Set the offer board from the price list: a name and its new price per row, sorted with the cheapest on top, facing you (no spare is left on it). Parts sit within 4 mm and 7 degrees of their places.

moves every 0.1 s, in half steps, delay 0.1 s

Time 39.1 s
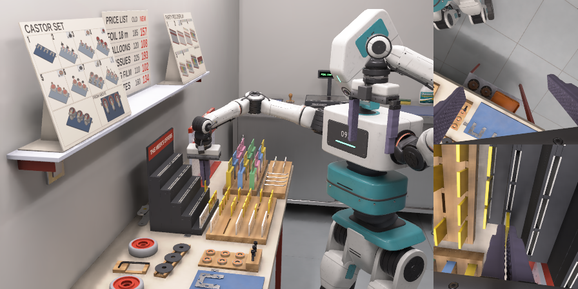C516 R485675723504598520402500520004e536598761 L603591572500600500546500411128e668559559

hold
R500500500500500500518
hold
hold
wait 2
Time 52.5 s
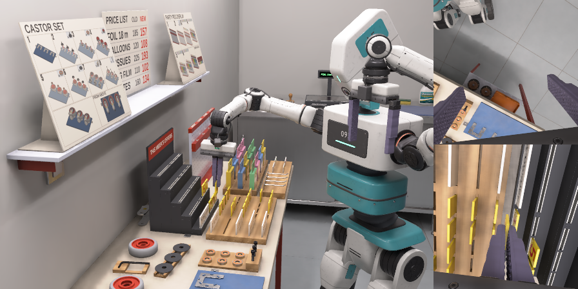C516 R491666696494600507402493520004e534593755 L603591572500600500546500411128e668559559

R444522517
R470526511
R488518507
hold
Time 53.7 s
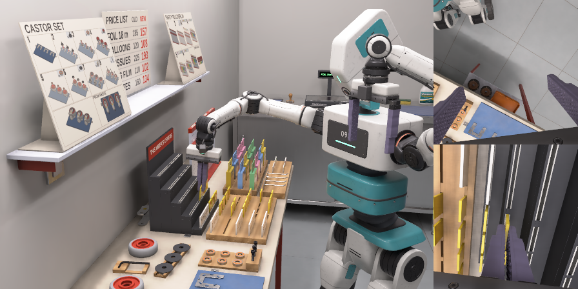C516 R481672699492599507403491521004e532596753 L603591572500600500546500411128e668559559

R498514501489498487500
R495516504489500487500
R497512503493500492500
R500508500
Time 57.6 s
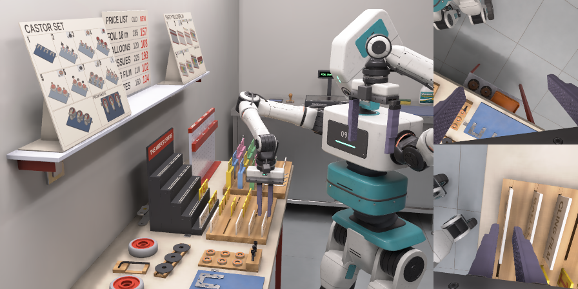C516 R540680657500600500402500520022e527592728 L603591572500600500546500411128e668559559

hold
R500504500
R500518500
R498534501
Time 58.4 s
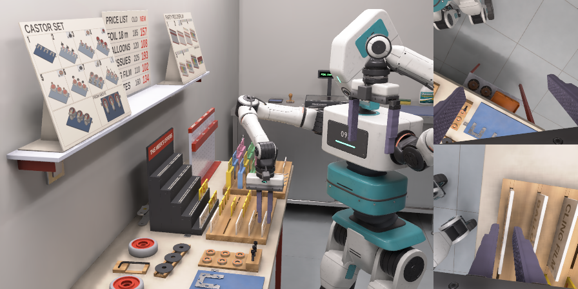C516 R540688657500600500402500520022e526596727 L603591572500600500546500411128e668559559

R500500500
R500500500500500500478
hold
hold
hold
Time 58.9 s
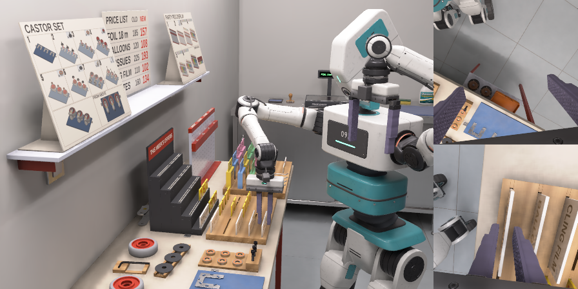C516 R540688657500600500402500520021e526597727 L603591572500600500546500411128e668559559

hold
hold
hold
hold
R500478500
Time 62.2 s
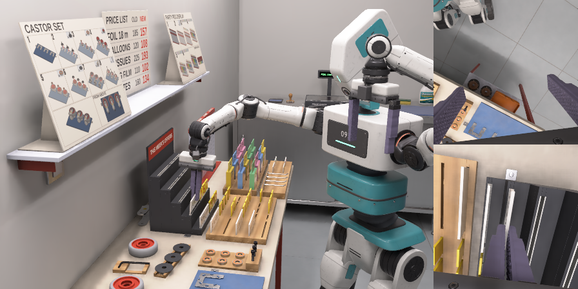C516 R476673676494600504402493520004e527597732 L603591572500600500546500411128e668559559

R497512503493500486500
R499510503495500491500
R501506502
R500504500
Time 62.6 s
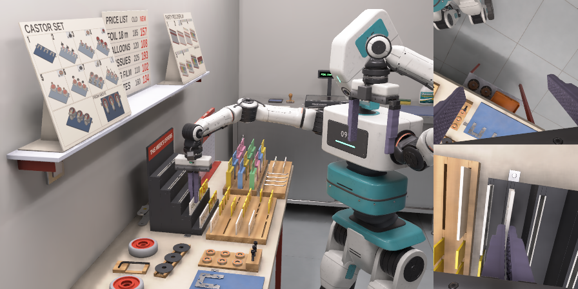C516 R476675676500600500402500520004e526599731 L603591572500600500546500411128e668559559

hold
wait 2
R500498500500500500518
hold
hold
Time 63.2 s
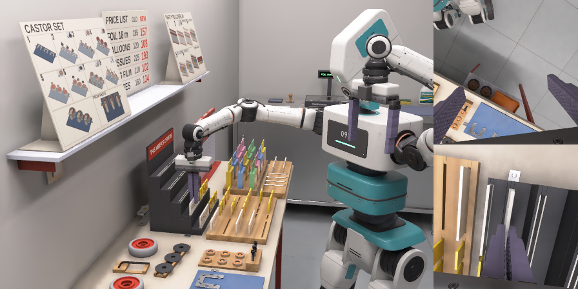C516 R476675676500600500402500520004e526599731 L603591572500600500546500411128e668559559

R500500500
hold
hold
hold
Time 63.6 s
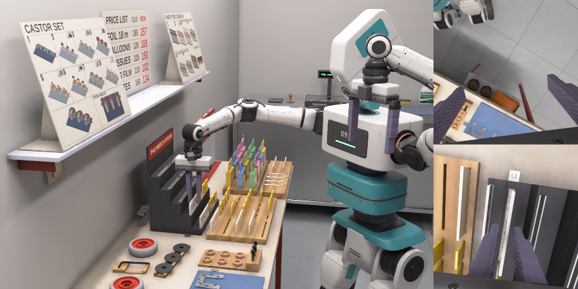C516 R476675676500600500402500520022e526599731 L603591572500600500546500411128e668559559

hold
R500482500
R500466500
R500460500
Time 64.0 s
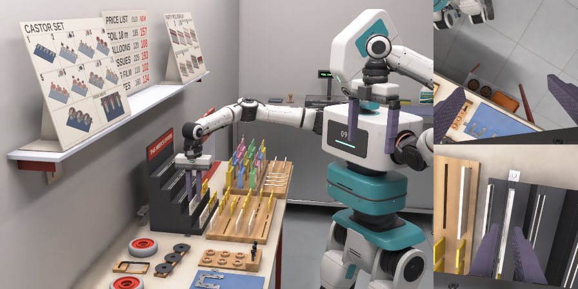C516 R476672676500600500402500520022e526598731 L603591572500600500546500411128e668559559

R503466503
R518478515
R539492530
R556506552
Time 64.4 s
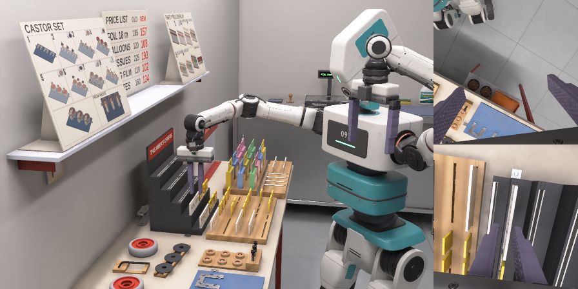C516 R480667679500600500402500520022e528595737 L603591572500600500546500411128e668559559

R561520567
R561528571e529502589
R561532571e531510582
R557536566e533518575
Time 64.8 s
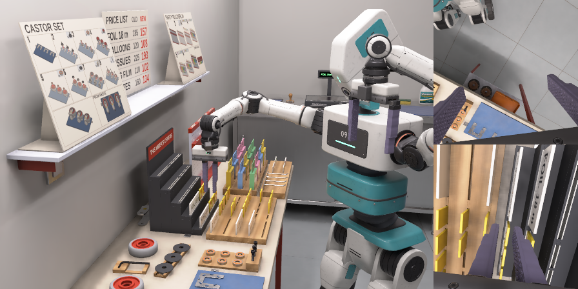C516 R493672694499600500402499520022e534596758 L603591572500600500546500411128e668559559

R551538562
R539534547
R526528531
R515516516
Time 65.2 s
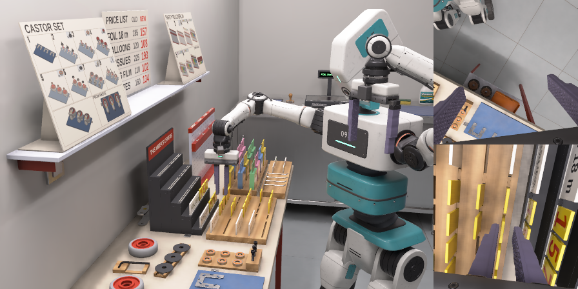C516 R502680705500600500402500520022e540600769 L603591572500600500546500411128e668559559

hold
hold
hold
R500518500
R498536501
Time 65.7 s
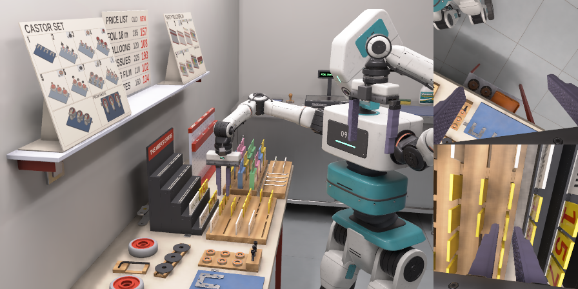C516 R503680706500600500402500520022e540601769 L603591572500600500546500411128e668559559

R498538501
R500528500
R500516500
hold
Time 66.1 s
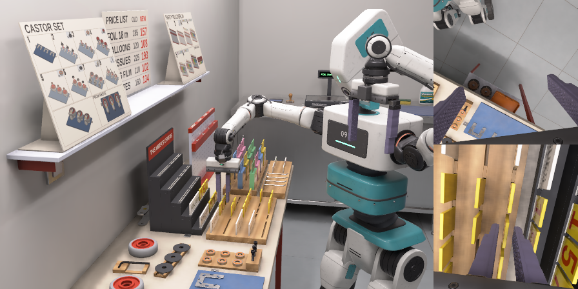C516 R503688706500600500402500520022e540603769 L603591572500600500546500411128e668559559

hold
R500500500500500500478
hold
hold
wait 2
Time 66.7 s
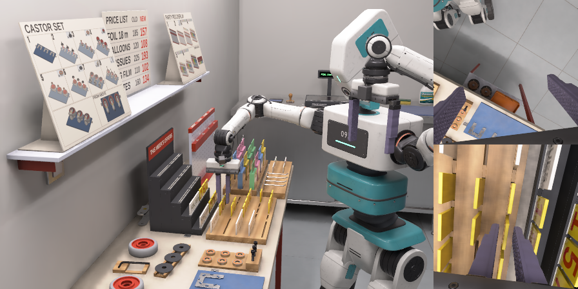C516 R503688706500600500402500520005e540603769 L603591572500600500546500411128e668559559

hold
hold
hold
R500476500
R498448501
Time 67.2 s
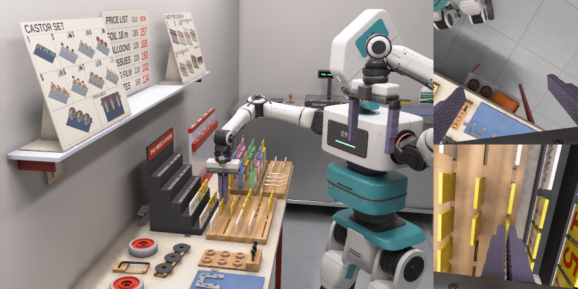C516 R503686706500600500402500520004e540603769 L603591572500600500546500411128e668559559

R492422501503500501500
R483408506503500503500e504470499
R471408524506500504500e507468502
R459416543507500506500
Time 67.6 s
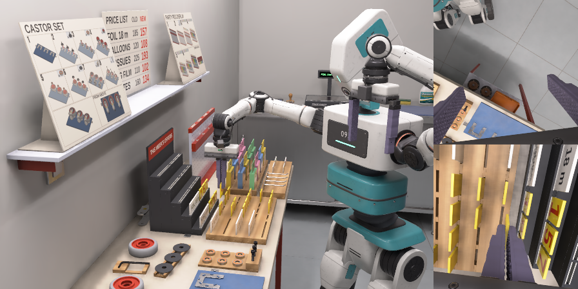C516 R499667708498600502402497520004e541597770 L603591572500600500546500411128e668559559

R451428557507500506500
R442442562508500505500
R427468551507502506500
R420492537
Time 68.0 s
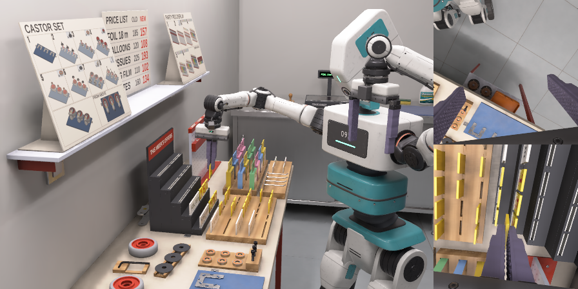C516 R486655720494600506402493521004e542595770 L603591572500600500546500411128e668559559

R437516526503500503500
R461528515
R481520507
R494506502
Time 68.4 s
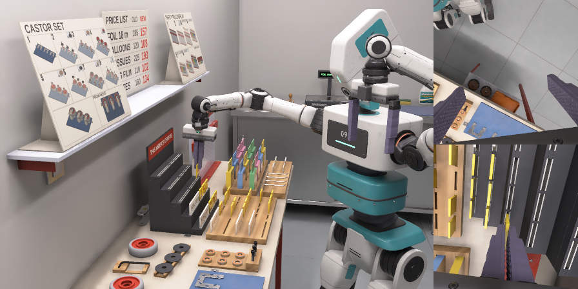C516 R476658724493599507402492520004e539595766 L603591572500600500546500411128e668559559

hold
hold
R500508500
R502516499
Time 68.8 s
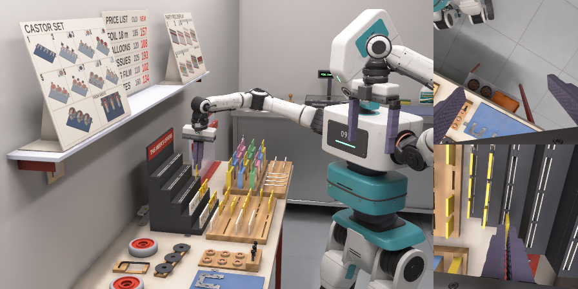C516 R476659724493599507402491520004e539596767 L603591572500600500546500411128e668559559

R504514494
R507506491500498500500
R506504493496498495500
R501506497490500491500
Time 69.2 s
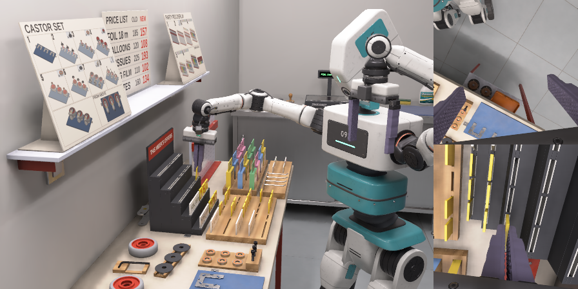C516 R476661724492599507402491520004e539596767 L603591572500600500546500411128e668559559

R499510503489500487500
R497512503489500487500
R497510503
R499508503
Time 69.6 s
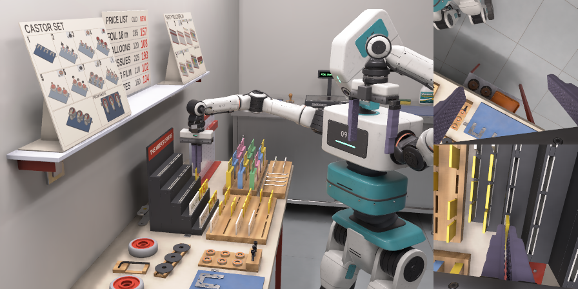C516 R476663724500600500402500520004e538598766 L603591572500600500546500411128e668559559

hold
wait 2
R500500500500500500518
hold
hold
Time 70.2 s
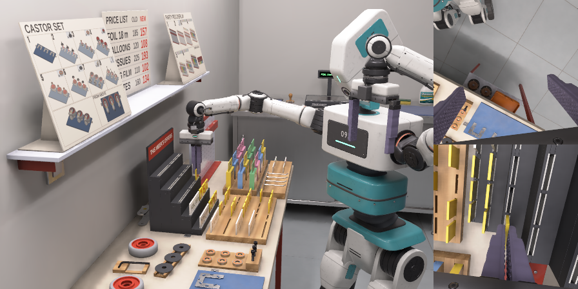C516 R476664725500600500402500520004e538598766 L603591572500600500546500411128e668559559

hold
hold
hold
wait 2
R500482500e501484497
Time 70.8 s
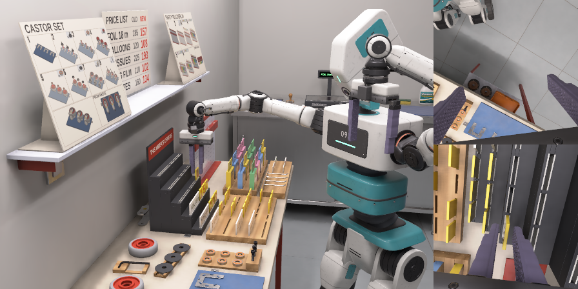C516 R476664725500600500402500520022e539598766 L603591572500600500546500411128e668559559

R500466500e500480496
R499460498
R504468499
R528482494
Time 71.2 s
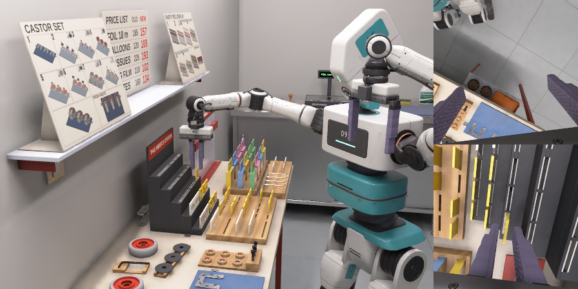C516 R476657724500600500402500520022e539594765 L603591572500600500546500411128e668559559

R558496489
R581514487
R594528482
R599538480
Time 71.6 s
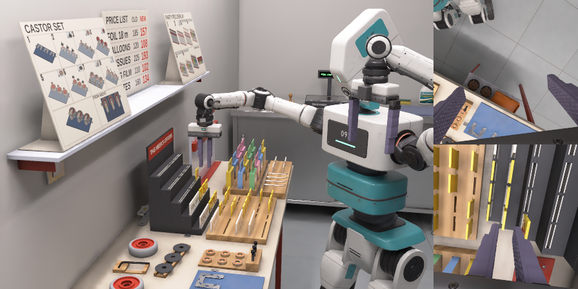C516 R490658722499600500402499520022e545597775 L603591572500600500546500411128e668559559

R597542481
R596548481
R596552481
R590554483
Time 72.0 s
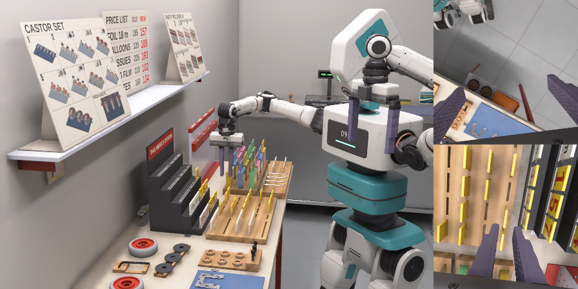C516 R511667717499600500402499520022e551603782 L603591572500600500546500411128e668559559

R580556485
R562550488
R541540491
R520522497
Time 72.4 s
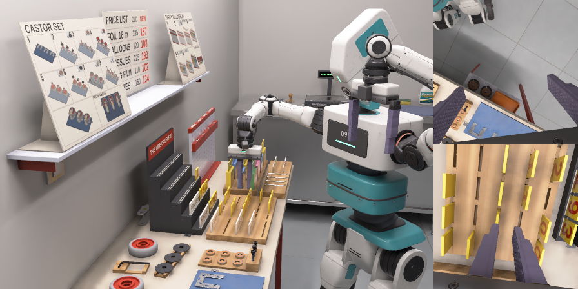C516 R527679714499600500402499520022e554606784 L603591572500600500546500411128e668559559

R506506500
hold
hold
R498518501
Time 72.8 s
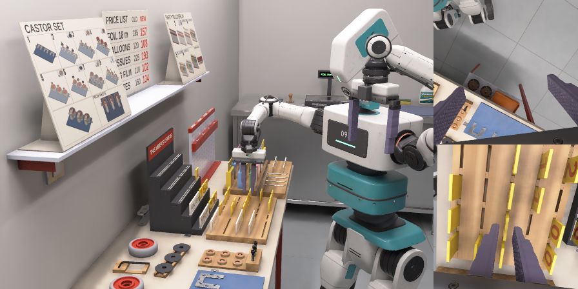C516 R528681714500600500402500520022e554606784 L603591572500600500546500411128e668559559

R498536501499500498500
R500536500
R500528500
R500516500
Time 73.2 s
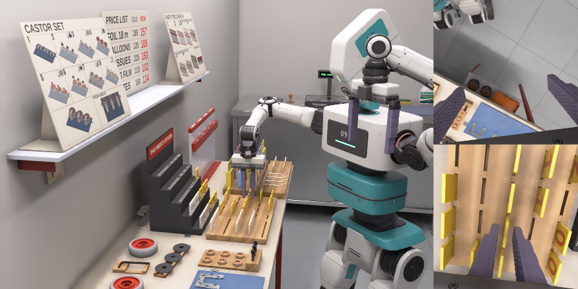C516 R528687714501600500402501520022e553607784 L603591572500600500546500411128e668559559

hold
hold
R500500500500500500478
hold
hold
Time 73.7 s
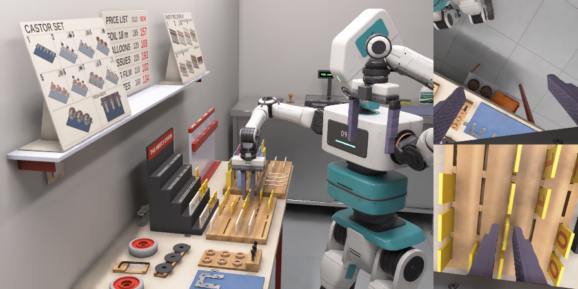C516 R528688714501600500402501520011e553608784 L603591572500600500546500411128e668559559

hold
hold
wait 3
R500478500
R498452501
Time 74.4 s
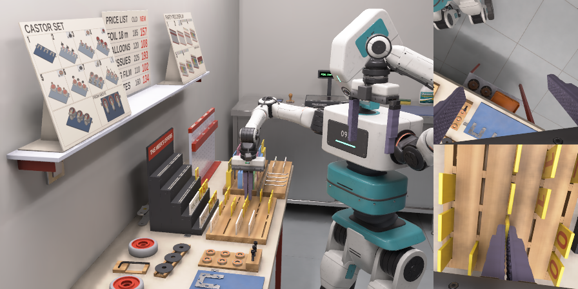C516 R528686714501600500402501520004e553607784 L603591572500600500546500411128e668559559

R492428501501500502500e504484500
R484416502e499478496
R458422496503500501500e483474483
R433434493505500502500e469468469
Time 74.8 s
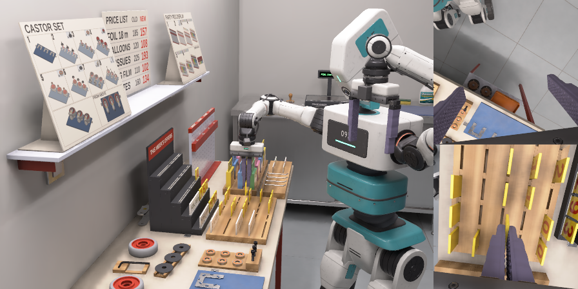C516 R523669714499600500402499520004e553603783 L603591572500600500546500411128e668559559

R417448489506500504500
R411458484504500505500
R406464484505500507500
R405468486505500507500
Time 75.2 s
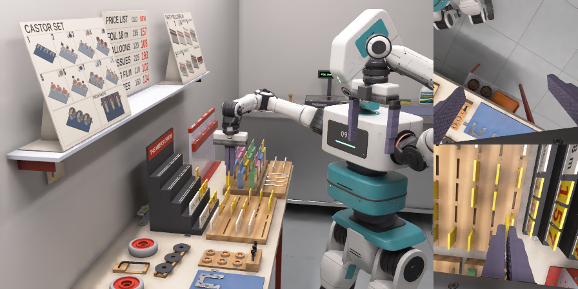C516 R504659711497600504402496520004e544596773 L603591572500600500546500411128e668559559

R404470489505500507500
R402476494505500507500e469476445
R405492504e473484450
R413508513
